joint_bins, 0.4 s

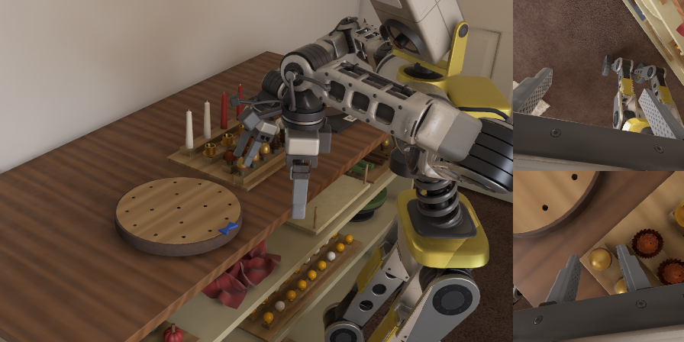R joints 66 79 -87 125 -117 53 26, 402 -281 83, 38 19 -90, 45 -90 0, 46. L joints 7 115 19 119 125 -99 35, 296 342 356, 0 0 -100, 0 -100 0, 110. Torso joints 422. Base. Camera 358 1282 914, 0 -87 -49, -100 -2 3

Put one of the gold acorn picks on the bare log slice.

133 122 106 119 119 114 132 106 128 128 128 128 128 128 128 255 128 128 128 128
